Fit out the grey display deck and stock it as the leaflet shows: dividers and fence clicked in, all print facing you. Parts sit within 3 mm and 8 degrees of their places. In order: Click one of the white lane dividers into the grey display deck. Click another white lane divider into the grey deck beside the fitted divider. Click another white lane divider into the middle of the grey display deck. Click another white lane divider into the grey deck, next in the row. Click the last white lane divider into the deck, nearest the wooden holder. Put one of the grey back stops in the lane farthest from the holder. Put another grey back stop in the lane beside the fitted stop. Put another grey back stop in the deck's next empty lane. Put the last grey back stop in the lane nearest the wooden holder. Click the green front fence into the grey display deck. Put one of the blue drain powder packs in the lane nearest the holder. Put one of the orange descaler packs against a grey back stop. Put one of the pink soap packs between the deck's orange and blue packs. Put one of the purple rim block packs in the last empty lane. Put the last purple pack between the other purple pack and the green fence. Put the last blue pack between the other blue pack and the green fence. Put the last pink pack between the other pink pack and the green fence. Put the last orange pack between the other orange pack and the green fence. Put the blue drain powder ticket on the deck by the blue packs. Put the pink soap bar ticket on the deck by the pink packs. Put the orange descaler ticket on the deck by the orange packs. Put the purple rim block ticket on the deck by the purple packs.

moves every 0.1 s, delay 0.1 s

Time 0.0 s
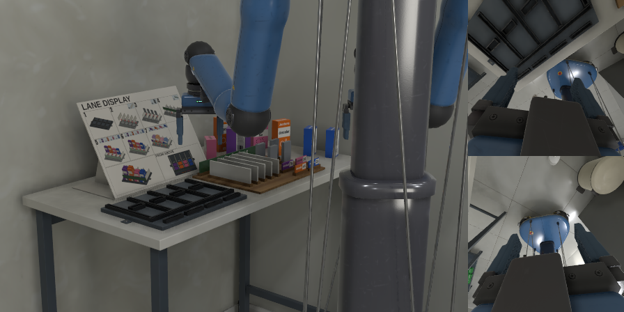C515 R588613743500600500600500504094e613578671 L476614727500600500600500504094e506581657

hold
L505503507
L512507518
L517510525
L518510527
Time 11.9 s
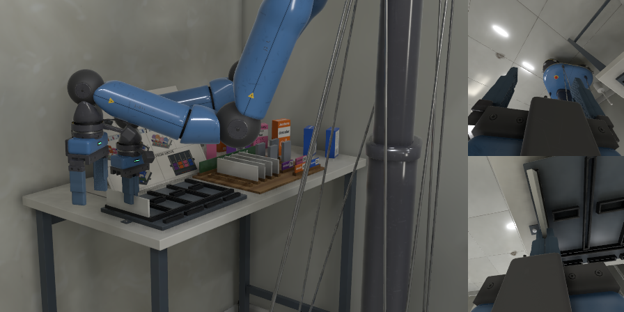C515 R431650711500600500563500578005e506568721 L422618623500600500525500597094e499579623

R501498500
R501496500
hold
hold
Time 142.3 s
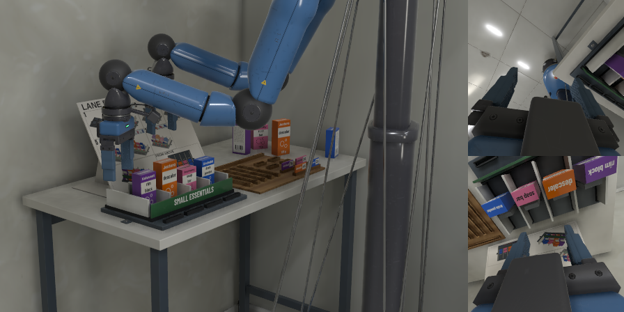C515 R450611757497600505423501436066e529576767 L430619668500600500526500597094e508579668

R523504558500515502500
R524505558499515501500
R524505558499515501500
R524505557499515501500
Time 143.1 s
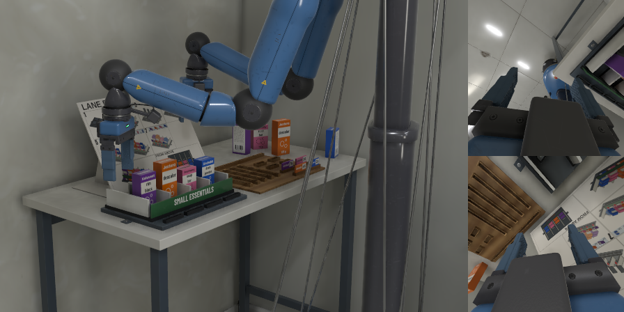C515 R471615808495600503403496477074e545581780 L430619667500600500526500597094e508579668

R524506557499516500500
R525506558499516499500
R525506558500516499500
R525506557500516499500
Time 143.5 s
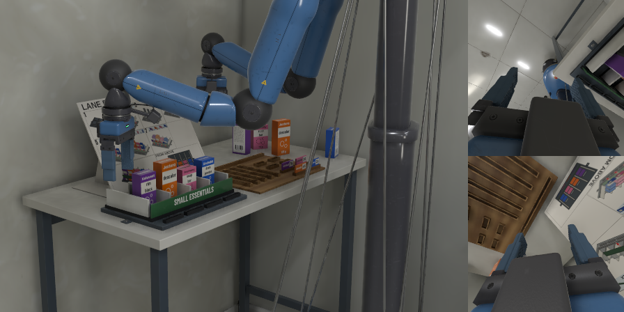C515 R482617833496600501400496502074e546580788 L430619667500600500526500597094e508579668

R525507557500516499500
R525507558500516499500
R525508558500515499500
R525509558500515499500
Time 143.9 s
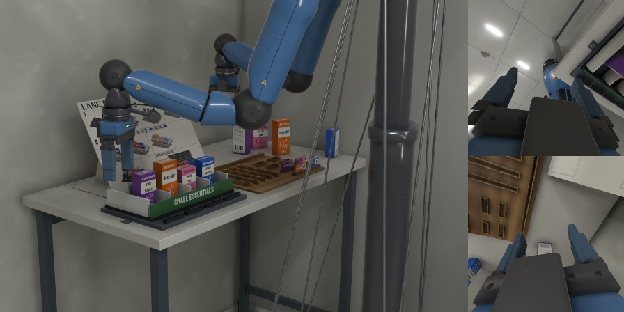C515 R492620858497600501403497525074e544577800 L430619667500600500526500597094e508579668

R525510557500515499500
R523511554500515499500
R519513543500512499500
R514515530501508499500
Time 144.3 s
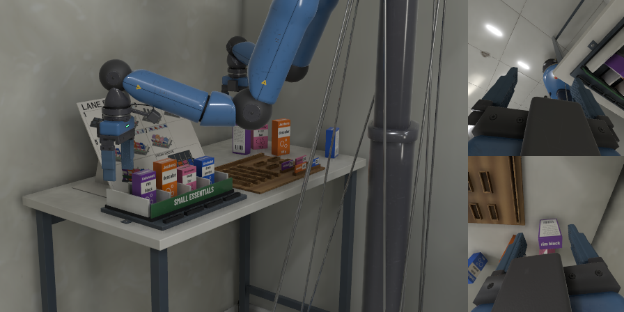C515 R503625882499600500411499546074e542570814 L430619668500600500526500597094e508579668

R507513516501505499500
R502509506
hold
R500501500
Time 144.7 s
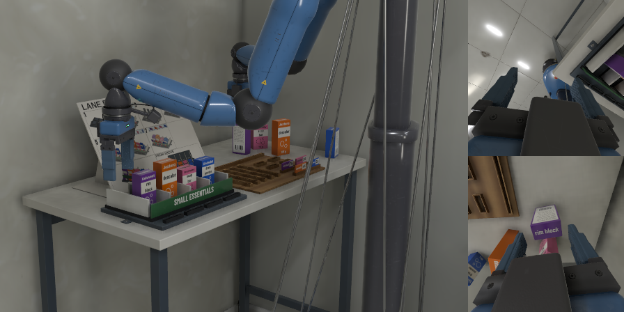C515 R505630889500600500414500551074e542568818 L430619668500600500526500597094e508579668

hold
hold
R500512501500501500500
R499523501
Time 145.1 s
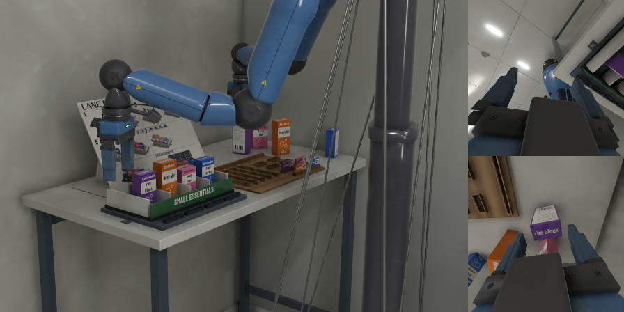C515 R505633889500600500415500552074e542567818 L430619667500600500526500597094e508579668

R499521500500501500500
R500512500500501500472
R500505500
hold
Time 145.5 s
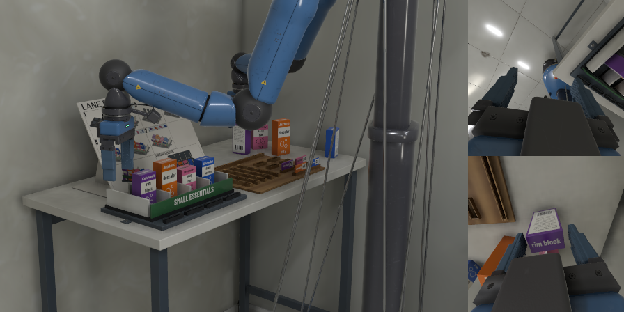C515 R505639889500600500415500553074e541567819 L430619668500600500526500597094e508579668

hold
hold
hold
hold
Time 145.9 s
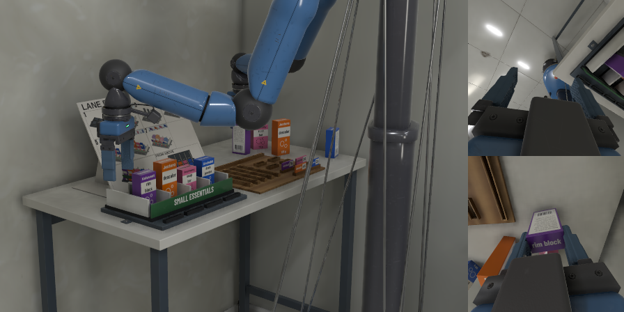C515 R505639889500600500415500553055e541567819 L430619667500600500526500597094e508579668

hold
R500498500
R500489500
R500480499
R499477493500502501500
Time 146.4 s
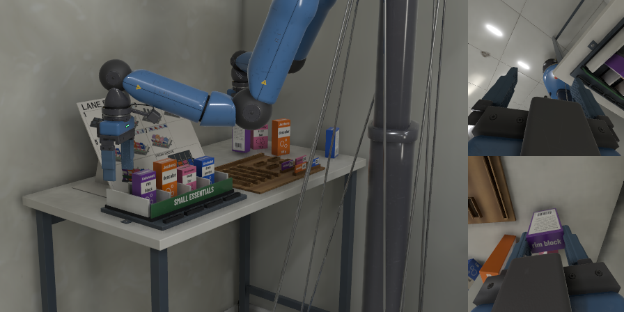C515 R505635889500600500415500553055e541567818 L430619668500600500526500597094e508579668

R498478484500504501500
R496479469500508501500
R493480455499513502500
R492483446499516503500
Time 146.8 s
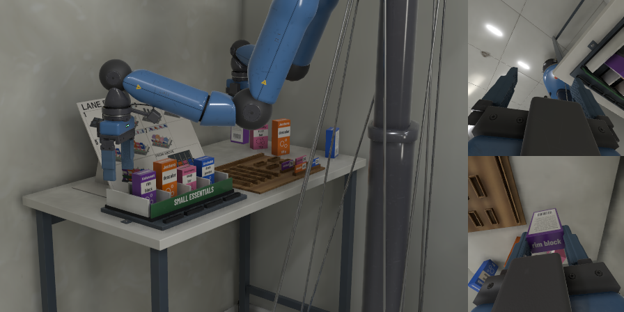C515 R503626879498600501421498561055e544572811 L430619668500600500526500597094e508579668

R491485442499516502500
R490486440499517502500
R490487441498517503500
R491488441498517503500
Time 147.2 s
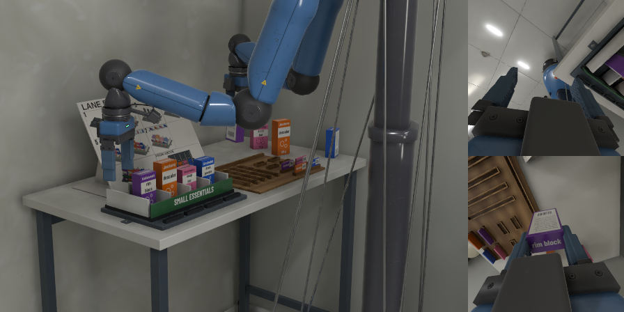C515 R499619853494600501439495579055e550580793 L430619667500600500526500597094e508579668

R490488441498517503500
R490489440498517503500
R490490440497518503500
R489490440497518503500
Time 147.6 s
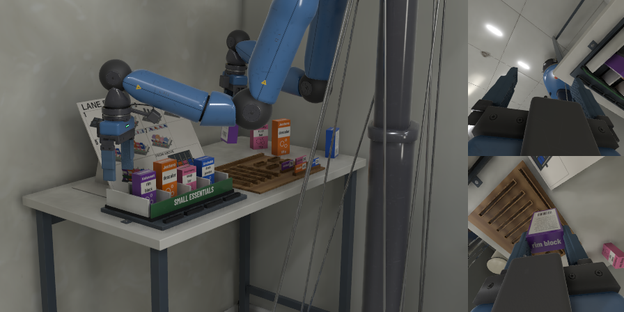C515 R495613823490599501465495594055e560583776 L430619667500600500526500597094e508579668

R489490440497517503500
R488491440496517503500
R488492440496517503500
R488493440496517503500
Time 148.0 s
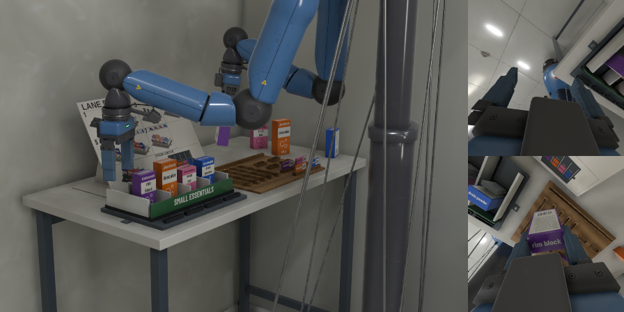C515 R491610800486599501488497599055e566584772 L430619667500600500526500597094e508579668

R486494440496518503500
R485496440496518502500
R484497440496517501500
R483498440495517501500
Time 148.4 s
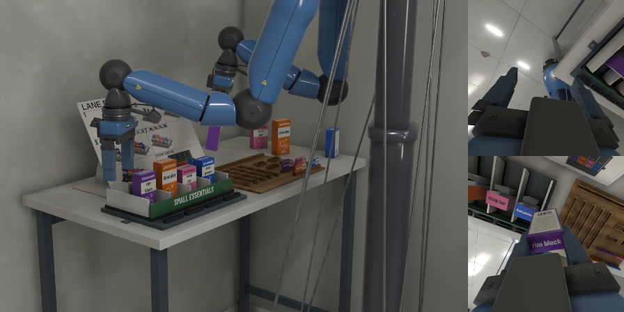C515 R485607774483599501515501599055e568584772 L430619667500600500526500597094e508579668

R481499441495517500500
R479501441496516499500
R477503442497515498500
R474504444497515497500
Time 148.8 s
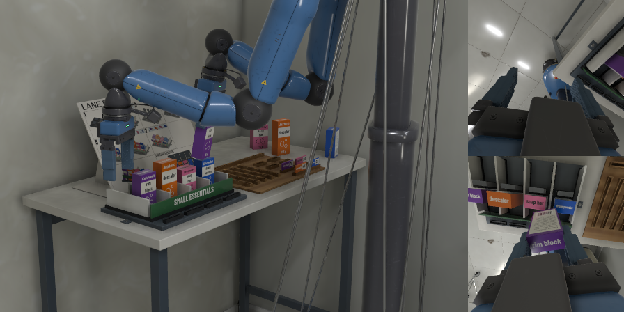C515 R477607748484599500540506592055e557583770 L430619668500600500526500597094e508579668

R471505446497514496500
R467507448498511495500
R463510452499509495500
R460512459499507495500
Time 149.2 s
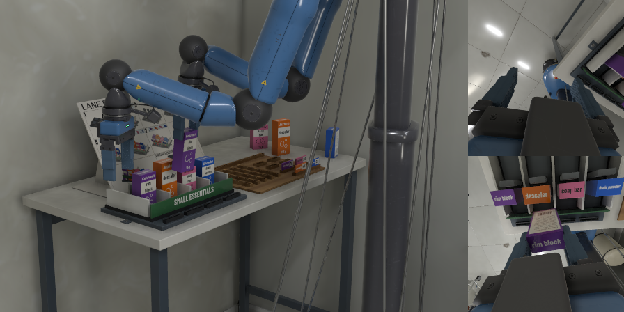C515 R462611722492600501558504581055e534577756 L430619667500600500526500597094e508579668

R461515466499505494500
R469517475499503496500
R479518485499501498500
R489515493
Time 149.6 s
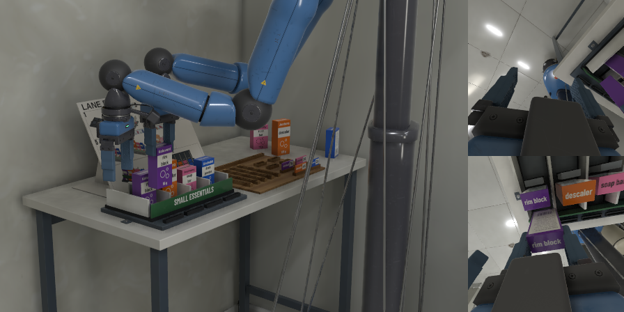C515 R448619710500600501562500578055e519567747 L430619667500600500526500597094e508579668

R496509498
R499504500
R500501500
hold
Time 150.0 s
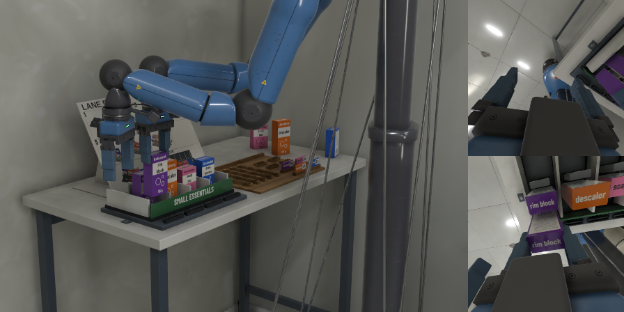C515 R447621710499600500562500578055e518566747 L430619668500600500526500597094e508579668

hold
R499511501500501499500
R498522503
R499527503500500500500
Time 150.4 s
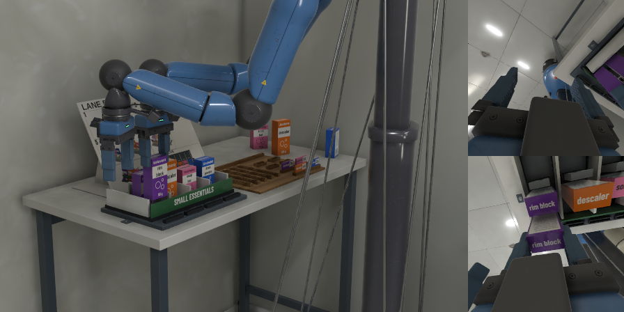C515 R447625710501600500563500578055e518566747 L430619667500600500526500597094e508579668

R500528502
R500522501
R500513500
R500506500
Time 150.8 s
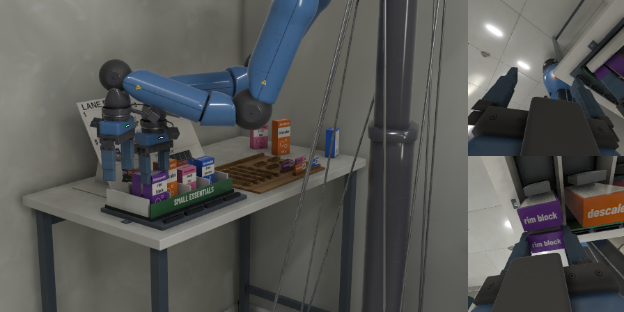C515 R447636711500600500563500578055e517565747 L430619667500600500526500597094e508579668

hold
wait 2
R500502500500500500510
R501502500500500500507
hold
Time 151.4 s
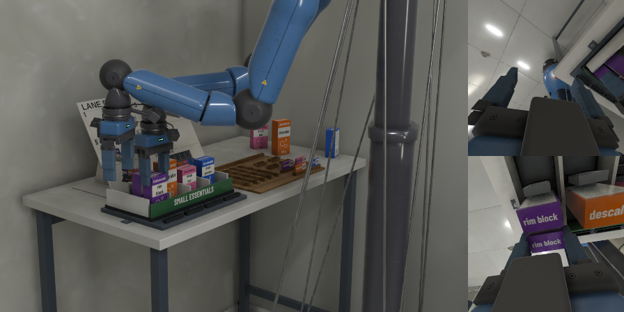C515 R447636711500600500563500578055e517565747 L430619667500600500526500597094e508579668

hold
R500492500
R500480500
R503475503500503500500
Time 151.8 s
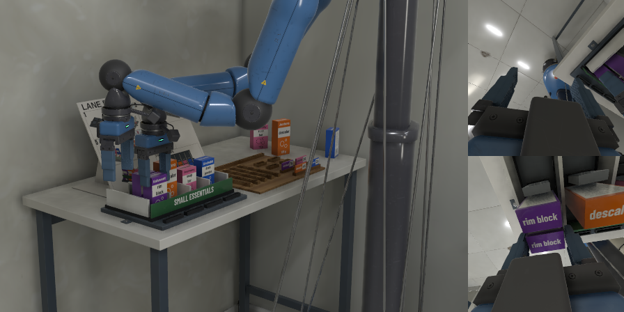C515 R447635711500600500563500578062e517566747 L430619667500600500526500597094e508579668

R508478508500509500500
R516483517501518500500
R525486528501529500500
R533489538500537500500
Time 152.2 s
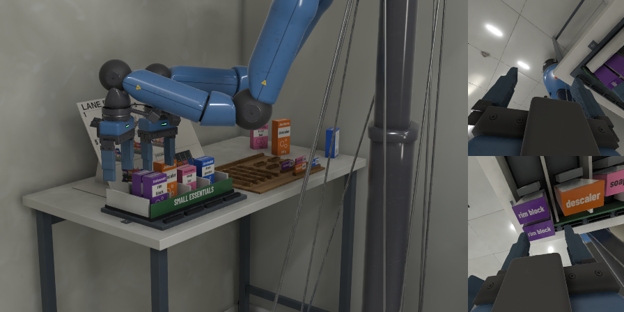C515 R452625716500600501577500563062e525572753 L430619667500600500526500597094e508579668

R538492545500540500500
R540495549500540499510
R540498550500537499500
R539499551500532499500
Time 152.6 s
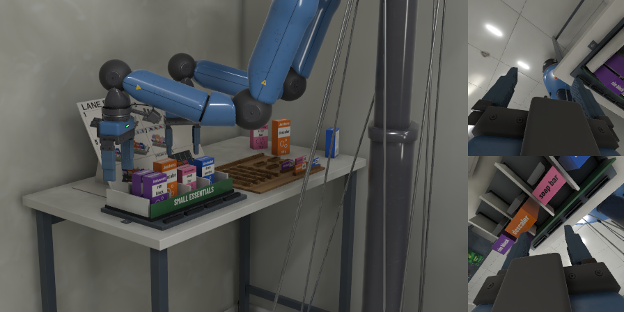C515 R466622734500600500599500516062e539579762 L430619667500600500526500597094e508579668

R538500551500529498500
R537501551501526498500
R537502552501524498500
R537502552501523498500
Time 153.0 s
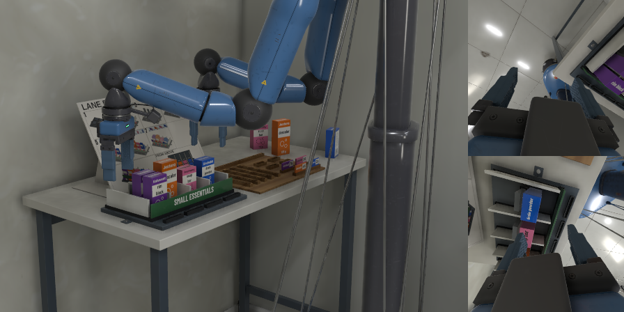C515 R484622759501600499594498466072e562584772 L430619667500600500526500597094e508579668

R537502552501522498500
R537503553501521498500
R537503552501520498500
R537503552501519498500
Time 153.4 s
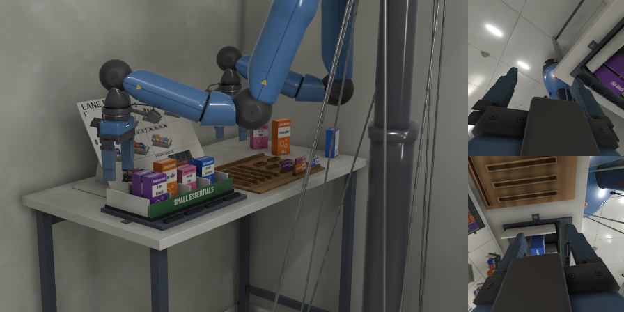C515 R498622780503600498580496440072e573583771 L430619668500600500526500597094e508579668

R538502552501519498500
R539502551501519498500
R539503551501518497500
R539503551501518497500
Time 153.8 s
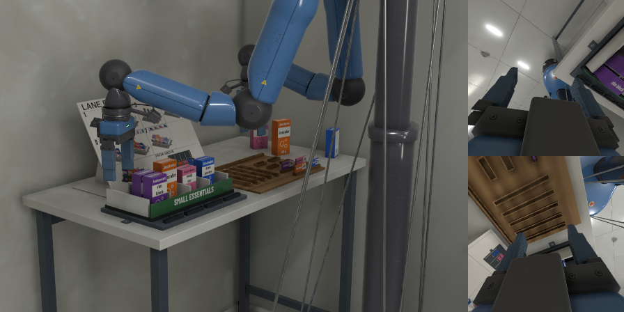C515 R515623802504600497559495420072e579582764 L430619667500600500526500597094e508579668

R540502550502518498500
R541502549502518498500
R542502549502518498500
R543501548502518499500
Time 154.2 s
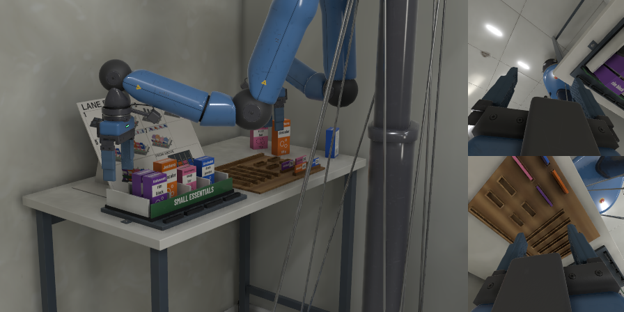C515 R534624827506600496531494405072e570583764 L430619667500600500526500597094e508579668

R544502547502517499500
R544502547502517499500
R545502547503518500500
R546502546503518500500
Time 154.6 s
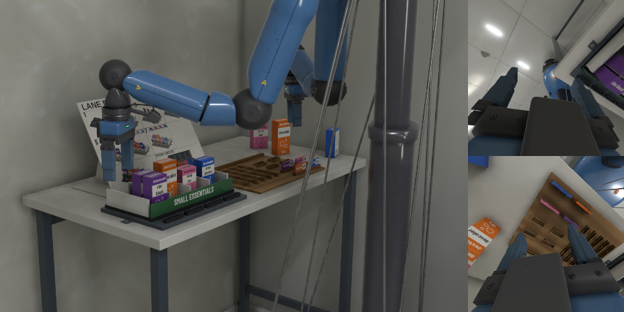C515 R553625848504600496505496400072e565584775 L430619667500600500526500597094e508579668

R546503545502517500500
R546504545502517501500
R546506544503517501500
R541508538503515501500
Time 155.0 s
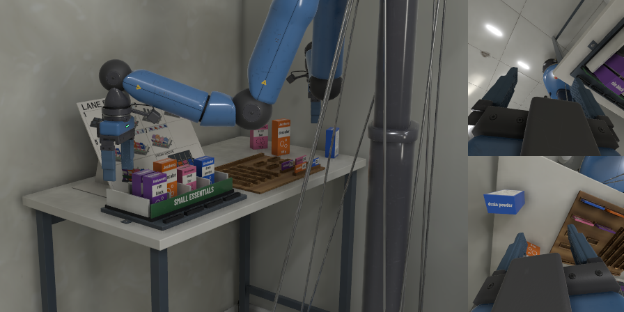C515 R571626865502600498481498402072e566582788 L430619667500600500526500597094e508579668

R532511529502512501500
R521511519501508500500
R510510509
R503507503501501500500
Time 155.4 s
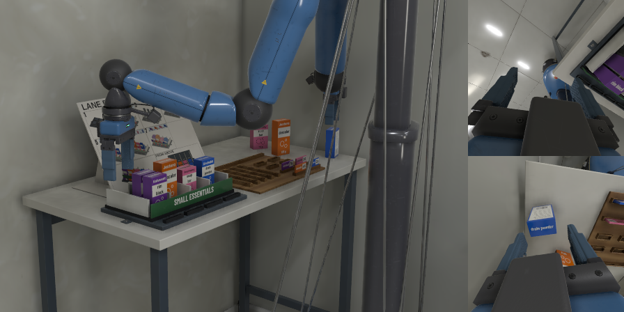C515 R585631879500600500463500407072e571579801 L431618668500600500526500597094e508579668

hold
hold
hold
hold
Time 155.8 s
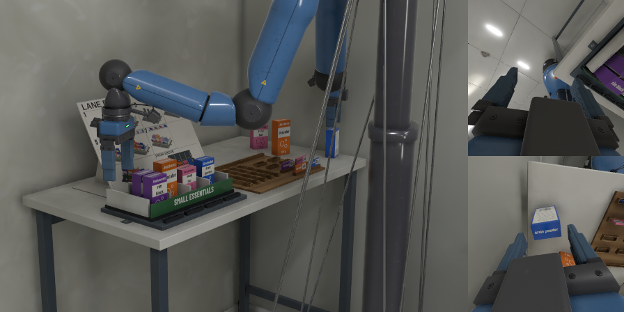C515 R585633879500600500463500407072e571579801 L430619667500600500526500597094e508579668

R500513500500501500500
R500524499500502500500
R500521499
R500513500500501500472
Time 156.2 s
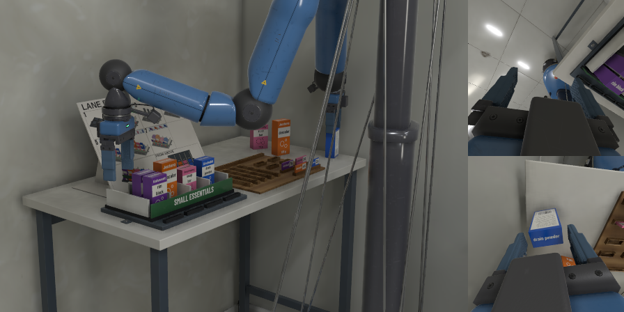C515 R585640879500600500461500408072e571579801 L430619667500600500526500597094e508579668

hold
R500501500
hold
hold
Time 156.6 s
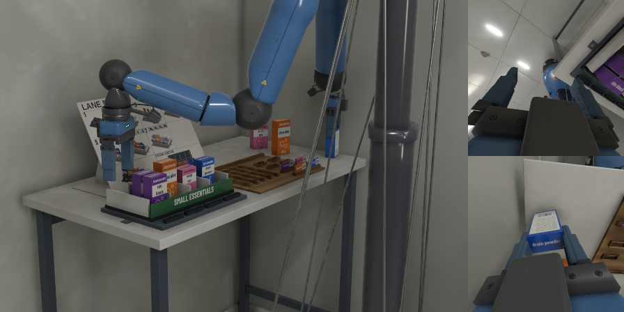C515 R585642879500600500460500408053e571579801 L430619667500600500526500597094e508579668

hold
R500498500
R500489500
R499479499500499500500
R495478495500496500500
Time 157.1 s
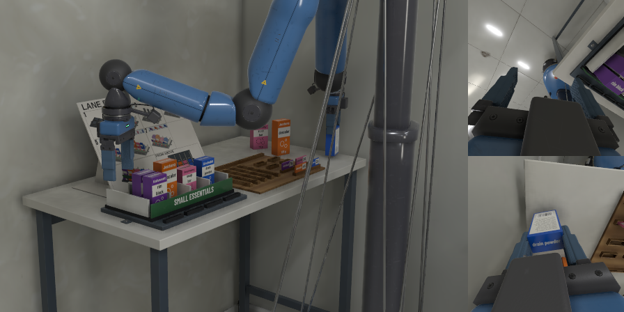C515 R585637879500600500461500408052e571579800 L430619668500600500526500597094e508579668

R489480489499491499500
R478483479498482498500
R467487469498473497500
R459492462498467497500
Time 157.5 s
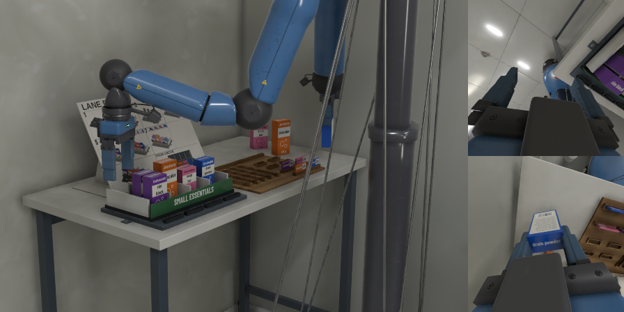C515 R576630870503600499487500401052e567581792 L430618668500600500526500597094e508579668

R455495458497463498500
R455496455496462498500
R456497455495463498500
R456498455495462499500
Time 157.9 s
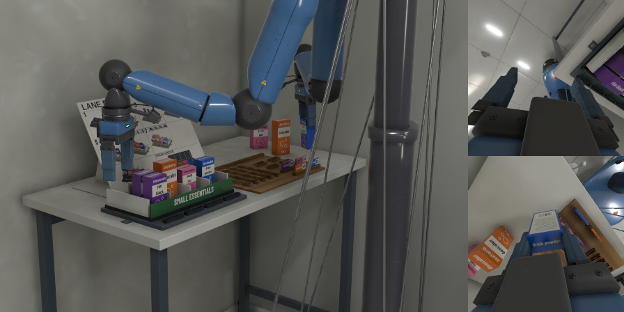C515 R558628853508600498536495407052e565583778 L430619667500600500526500597094e508579668

R457499454495462500500
R458499453495462500500
R459498451495462501500
R461497450495462503500
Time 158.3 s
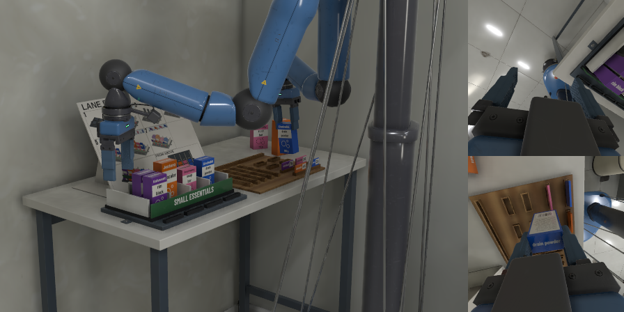C515 R540627832512599497582489443052e568583766 L430619668500600500526500597094e508579668

R462497448495462504500
R464497447495462504500
R466496446496462505500
R468495445497463506500
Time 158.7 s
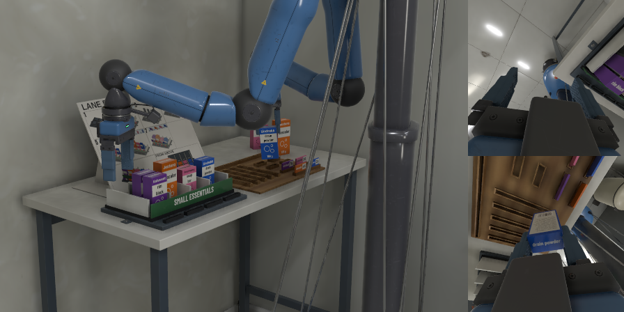C515 R522625806508600497599492506052e580582761 L430619667500600500526500597094e508579668

R468494444497463507500
R468493445498465507500
R467492445499468506500
R464492447500472505500
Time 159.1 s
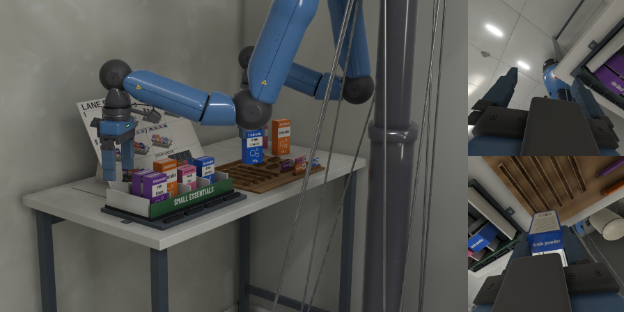C515 R510622784501600498586500552052e585581766 L430619667500600500526500597094e508579668

R461492450500477503500
R459493455500484501500
R460496461500490500500
R467502472500495499500
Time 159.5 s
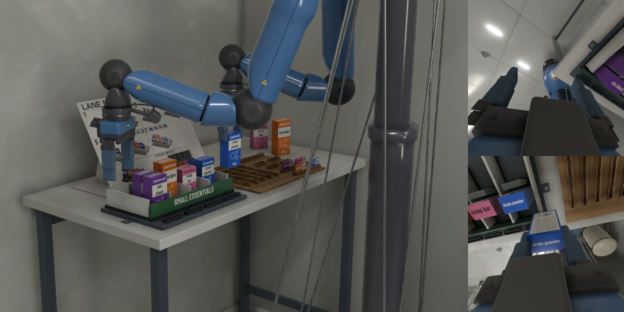C515 R492619761499600500564501577052e568584772 L430619668500600500526500597094e508579668

R477508482500498499500
R488510491500499500500
R496508497
R499505500
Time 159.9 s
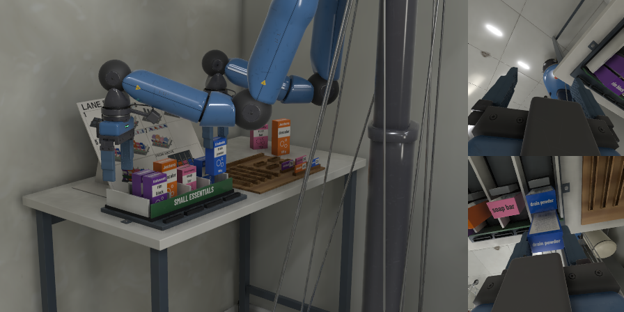C515 R485623756500600500562500578052e561583771 L430619667500600500526500597094e508579668

hold
hold
hold
hold
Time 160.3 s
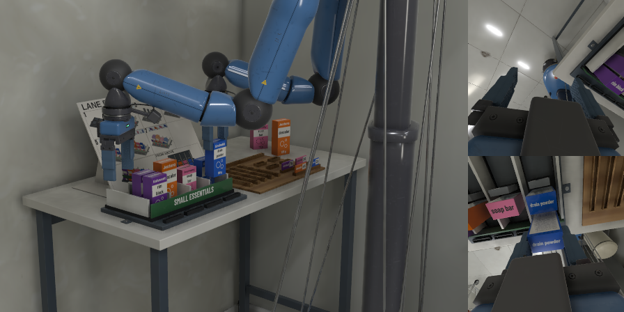C515 R485624756500600500563500578052e562583771 L430619667500600500526500597094e508579668

R499509502
R498521504
R499528503
R500528501
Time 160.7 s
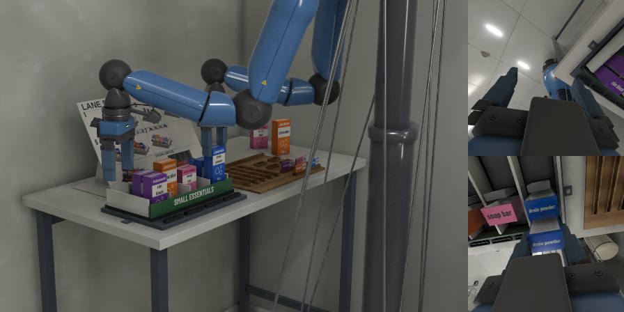C515 R484632757500600500563500578052e562584771 L430619667500600500526500597094e508579668

R501522500
R501513500
R500506499
R500501500
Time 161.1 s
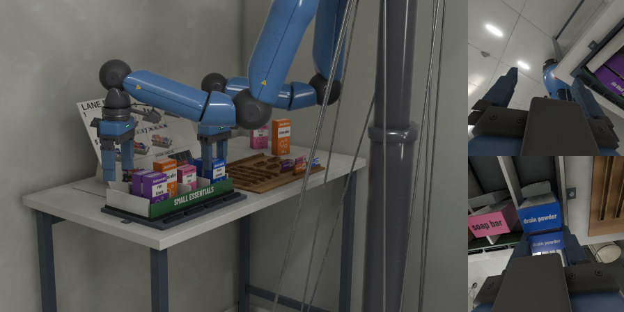C515 R484639757500600500563500578052e563584772 L430619667500600500526500597094e508579668

hold
hold
R500501500501500500510
R500501500500500500508
